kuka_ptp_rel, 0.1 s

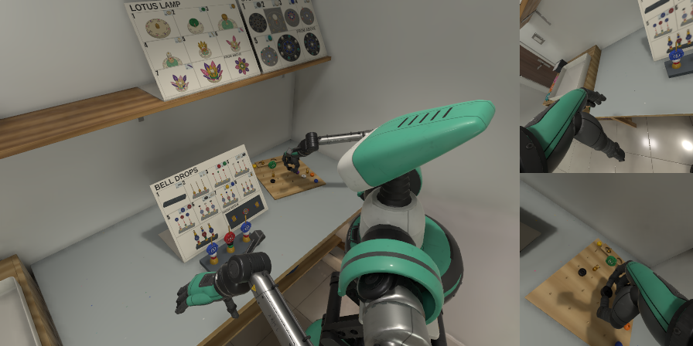R joints 93 105 -96 119 52 -59 64, 419 -518 89, 2 -1 -100, 79 -62 2, 9, tips 17 30 106, 18 63 108, 6 45 62, -10 42 56, -22 42 51. L joints 51 98 -26 136 81 -71 45, 415 299 231, -1 0 -100, -100 0 1, 96, tips 15 12 123, 21 -106 124, 4 -106 125, -13 -107 122, -28 -104 102. Torso joints 224. Base. Camera 180 654 883, 26 -78 -56, -95 -31 0

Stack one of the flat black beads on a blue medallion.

R: PTP_REL {A1 -0.01, A2 -1.42, A3 1.38, A4 2.75, A5 -0.11, A6 -3.08, A7 1.81}
R: GRIP(0.0)
L: PTP_REL {A1 -0.02, A2 -0.10, A3 0.04, A4 -0.03, A5 -0.05, A6 -0.08, A7 0.01}
